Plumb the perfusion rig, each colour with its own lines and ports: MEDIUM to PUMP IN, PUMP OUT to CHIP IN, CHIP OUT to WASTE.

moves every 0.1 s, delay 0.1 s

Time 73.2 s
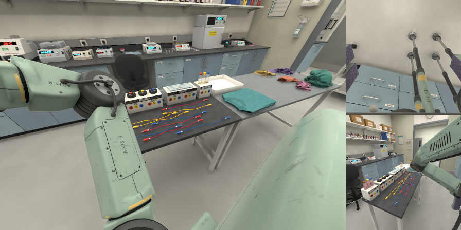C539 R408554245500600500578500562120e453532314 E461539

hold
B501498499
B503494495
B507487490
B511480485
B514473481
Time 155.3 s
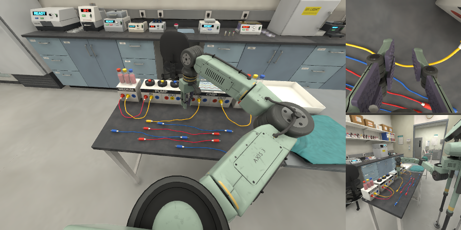C547 R515602371500600500589500546024e571558302 E505547

R459500486500480500500e488484510
R458500486500480501500e486492514
R459500487499480501500e484498517
R459500488500480501500
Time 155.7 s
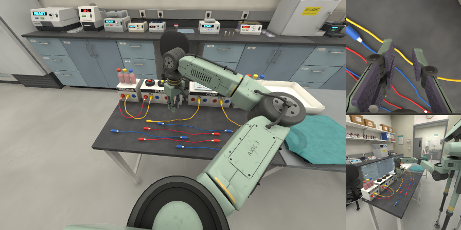C547 R498602365501600500572499569024e566554307 E505547

R458500488500480500500
R459501488500480500500
R460505488499480500500
R466514490500480501500e482505516
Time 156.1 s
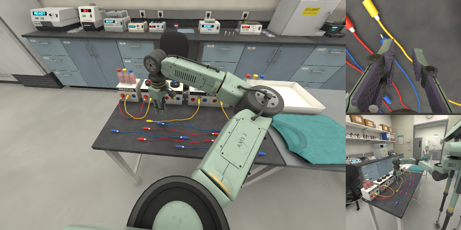C547 R481602360501600500549499587024e558554315 E505547

R473521493500481501500e486509513
R482521495500484501500
R488516497500488500500
R495508499500494500500
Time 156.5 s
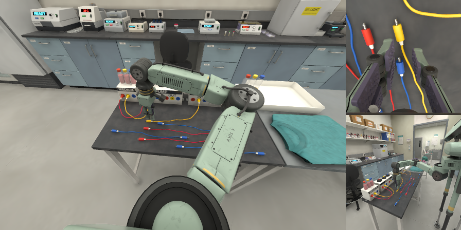C547 R469609356500600500524500597024e552558321 E505547

hold
R501500500
hold
hold
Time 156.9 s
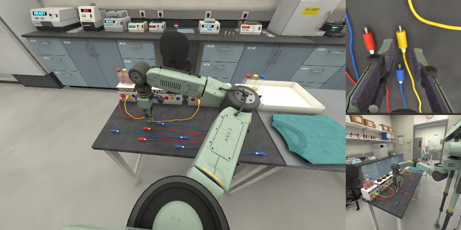C547 R468611356500600500519500598024e551559322 E505547

R500500500
R500504500500497500500
R500510500500493500500
R500515500500490500500
R500515499500490500500
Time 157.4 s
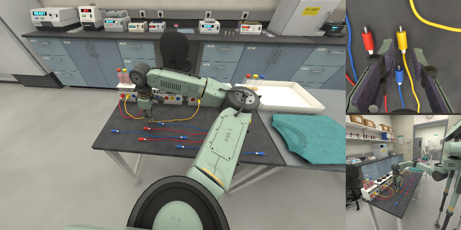C547 R468613356500600500515500599024e551561322 E505547

R500512499500493500500
R500507500
R500504500
hold
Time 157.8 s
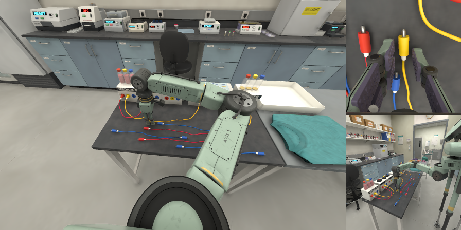C547 R468618356500600500505500600024e551564323 E505547

R500500500
R500500500500500500476
hold
R500500500
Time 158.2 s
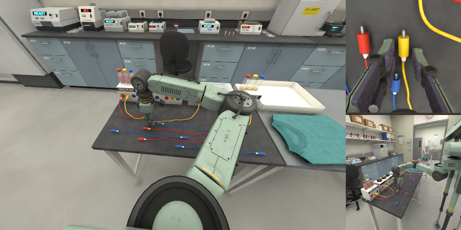C547 R468618356500600500505500600022e551564323 E505547

hold
hold
hold
hold
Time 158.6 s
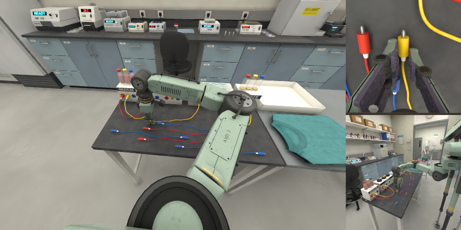C547 R468618356500600500505500600013e551564323 E505547

hold
hold
hold
R501494500500503500500
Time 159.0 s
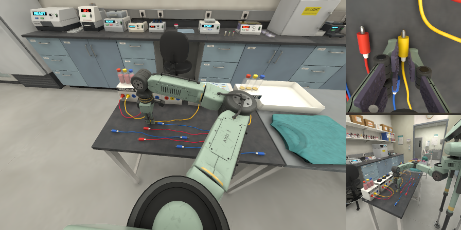C547 R468618356500600500505500600012e551564323 E505547

R501487501500507500500
R503478503500513500500e501485497
R505473505500517500500e501481496
R509473507500519500500e504483494
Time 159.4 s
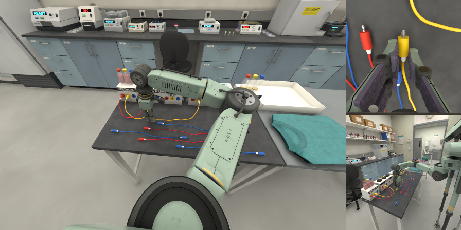C547 R469611356500600500518500598012e551561322 E505547

R512477509500519500500e504486494
R514483511500519500500e504488494
R515489512500519500500
R515495512500520500500
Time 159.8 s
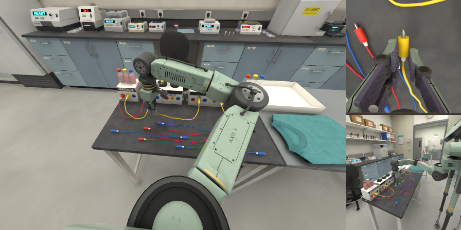C547 R474603360500600500544500590012e553555320 E505547

R515499512500520500500
R515500512500519500500
R515500512500519500500
R514500512500519499500e504494495
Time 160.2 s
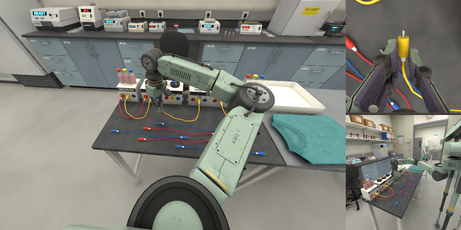C547 R480602365500600500567500574012e555554318 E505547

R514500512500519499500
R514500512501519500500
R514500512501519500500
R514500512500519500500
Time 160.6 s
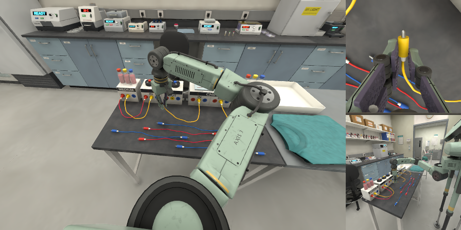C547 R486602370500600500585500553012e557552316 E505547

R513500513500519500500
R513501513500519500500e501496498
R512501513500519500500e500494498
R512500514500519500500
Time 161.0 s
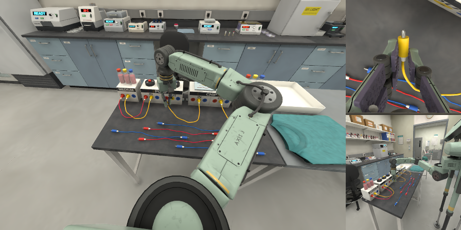C547 R491602376500600500596500528012e557552315 E505547

R511502514500519500500
R509507512501519500500
R506512510501517500500
R504511507500513500500
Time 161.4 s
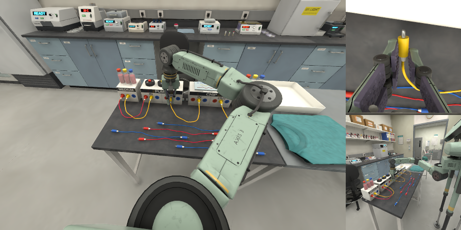C547 R495604381500600500600500501012e557551315 E505547

R502509505500508500500
hold
hold
hold
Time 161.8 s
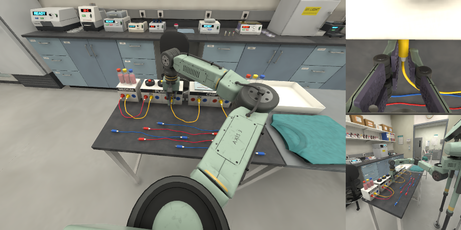C547 R496607383500600500600500491012e557553316 E505547

R500500504
R500500507
R501500509
R501500509501500499500e495496503
R501500510502500499500
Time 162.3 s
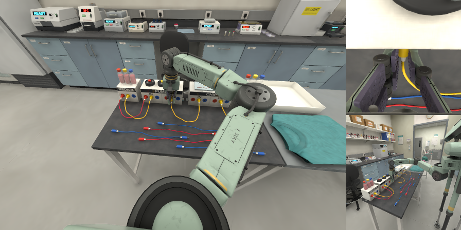C547 R496607385500600500600500491012e556553317 E505547

R500500512503500500500
R501500513
R501500511503500500500
hold
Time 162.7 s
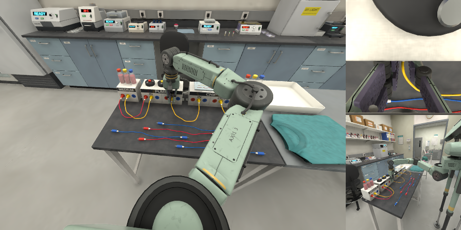C547 R497607387501600500600499491012e554553319 E505547

hold
R500500507503501501500
R500500504502501501500
R499500501
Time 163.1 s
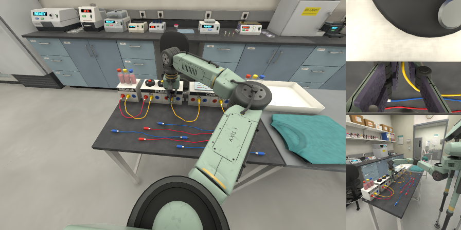C547 R497607387500600500600500491012e554553319 E505547

R499500498501500500500
R499500498500500500500
hold
hold
R499500498499500500512
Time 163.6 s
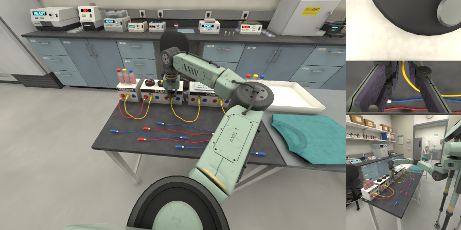C547 R497607387500600501600500490012e555553318 E505547

hold
hold
hold
hold
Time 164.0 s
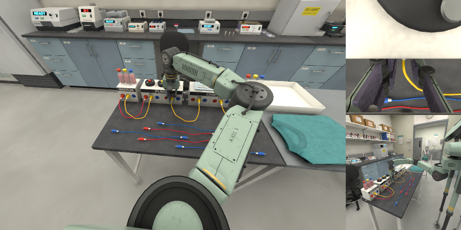C547 R496607386500600500600500490023e555553318 E505547

hold
hold
hold
R500495500500496500500
R500490499500492500500
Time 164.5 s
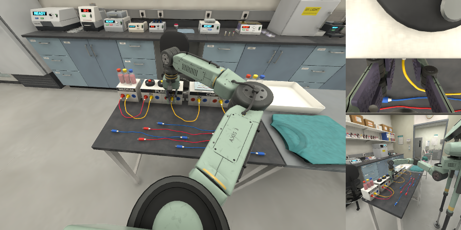C547 R496607386500600500600500491024e554553318 E505547

R499487495501487500500
R498488491500483500500e504493494
R497492486500481500500
R495496482500481500500
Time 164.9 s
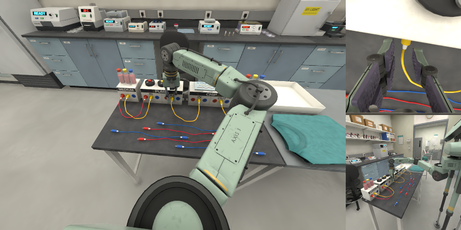C547 R496602384500600500599500511024e555551317 E505547

R494499480500481500500
R494499480500481500500
R493500480499481500500
R493500479499481500500e506501495
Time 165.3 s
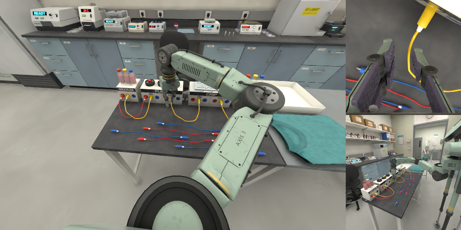C547 R493602376500600501593499538024e558552314 E505547

R493500479499481500500e505499495
R493500480500481500500
R492500480500481500500
R492500480500481500500
